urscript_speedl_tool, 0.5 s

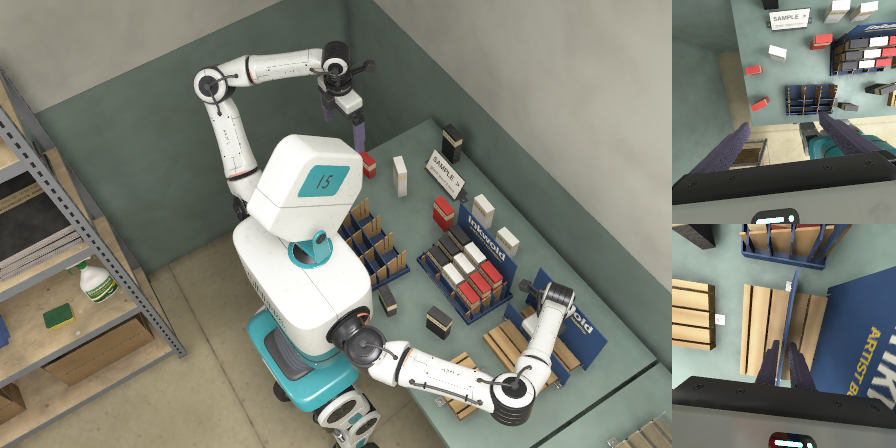R 397 1641 645, 0 100 0, 85 0 52, 18. L -85 1304 1103, 0 100 0, 57 0 -82, 128. Base. Camera 1716, -7 84 53, 100 8 0

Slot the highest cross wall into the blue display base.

speedl(in_tool([0.000, 0.000, 0.008, 0.00, 0.00, 0.02]), a=5) # right
rq_move(255) # right
speedl(in_tool([0.000, 0.000, 0.000, 0.00, 0.00, 0.00]), a=5) # left
rq_move(0) # left
set_base([0.000, 0.000, 0.000])
